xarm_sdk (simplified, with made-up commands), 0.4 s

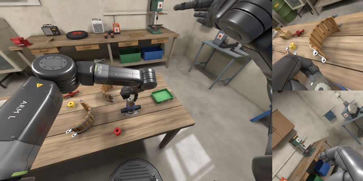R 512 -222 566, 87 48 -10, 49 -87 3, 96, tips 15 -12 123, 21 106 124, 4 106 125, -13 107 122, -28 104 102. L 465 0 149, 0 0 -100, -50 -86 0, 47, tips 16 -15 125, 24 -78 125, 6 -77 125, -10 -43 56, -22 -42 51. Base. Head -4 42. Camera 104 -9 585, 70 -6 -72, -8 -100 0
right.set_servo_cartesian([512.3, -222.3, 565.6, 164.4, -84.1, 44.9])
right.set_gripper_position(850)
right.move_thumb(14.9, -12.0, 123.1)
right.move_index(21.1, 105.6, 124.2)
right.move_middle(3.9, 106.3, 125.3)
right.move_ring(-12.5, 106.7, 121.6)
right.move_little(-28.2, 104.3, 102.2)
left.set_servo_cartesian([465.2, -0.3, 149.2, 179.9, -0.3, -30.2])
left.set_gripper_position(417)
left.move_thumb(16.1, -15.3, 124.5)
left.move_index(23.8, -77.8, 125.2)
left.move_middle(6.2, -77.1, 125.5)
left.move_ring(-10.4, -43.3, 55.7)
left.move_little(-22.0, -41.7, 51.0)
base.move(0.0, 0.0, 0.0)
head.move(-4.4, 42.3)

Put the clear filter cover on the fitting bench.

right.set_servo_cartesian([511.9, -221.6, 566.0, 163.5, -84.0, 45.8])
left.set_servo_cartesian([464.6, 0.1, 151.1, 180.0, -0.2, -22.5])
left.set_gripper_position(288)
left.move_thumb(17.8, -45.0, 117.4)
left.move_index(22.8, -62.3, 122.3)
left.move_middle(6.0, -62.0, 121.3)
left.move_ring(-10.7, -43.6, 55.4)
left.move_little(-21.3, -40.8, 51.7)
base.move(-0.1, 0.0, 0.0)
